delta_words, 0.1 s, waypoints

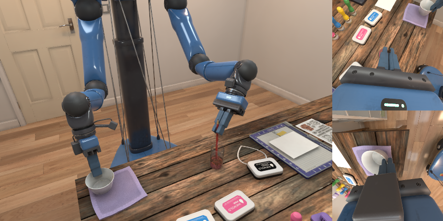R -242 515 528, 15 95 -27, -51 31 80, 5. L 152 420 600, -47 68 -56, -70 10 71, 6. Camera 558, -2 49 87, 100 4 0

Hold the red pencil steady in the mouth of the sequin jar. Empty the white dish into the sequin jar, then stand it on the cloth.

R down 2 tipaway 0 close 4 L right 1 tipaway 0 close 6
